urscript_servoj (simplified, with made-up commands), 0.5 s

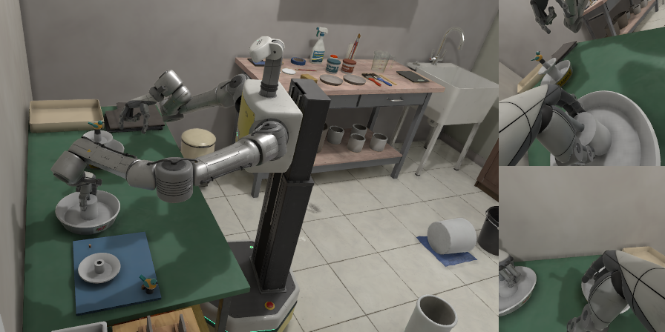R joints 46 36 -34 144 34 -113 102, 543 -98 221, 16 46 -87, 94 -33 0, 46, tips 12 8 134, 16 93 135, 7 47 80, -11 43 71. L joints 76 51 -73 79 123 -66 -67, 688 174 75, 1 0 -100, 18 98 0, 51, tips 13 -17 134, 26 -84 135, 8 -84 136, -11 -47 60. Torso joints 657. Base. Camera 522 1380 1008, -26 -81 -53, -97 21 15
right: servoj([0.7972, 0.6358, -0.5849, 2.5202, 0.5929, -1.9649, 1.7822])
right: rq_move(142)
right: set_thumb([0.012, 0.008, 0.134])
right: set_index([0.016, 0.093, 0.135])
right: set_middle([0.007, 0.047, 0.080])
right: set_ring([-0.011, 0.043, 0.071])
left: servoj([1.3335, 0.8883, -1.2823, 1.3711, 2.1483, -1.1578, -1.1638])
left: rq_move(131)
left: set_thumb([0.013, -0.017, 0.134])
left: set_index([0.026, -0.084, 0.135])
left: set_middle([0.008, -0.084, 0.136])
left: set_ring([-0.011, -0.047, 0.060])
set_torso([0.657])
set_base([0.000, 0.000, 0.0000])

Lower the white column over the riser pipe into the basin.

right: servoj([0.7972, 0.6359, -0.5846, 2.5210, 0.5932, -1.9656, 1.7826])
right: set_thumb([0.011, 0.007, 0.134])
right: set_ring([-0.011, 0.044, 0.071])
left: servoj([1.3422, 0.8952, -1.2756, 1.3789, 2.1505, -1.1671, -1.1526])
left: rq_move(115)
left: set_thumb([0.012, -0.012, 0.134])
left: set_index([0.026, -0.088, 0.136])
left: set_middle([0.008, -0.088, 0.136])
left: set_ring([-0.011, -0.046, 0.061])
set_base([0.000, 0.000, -0.0004])
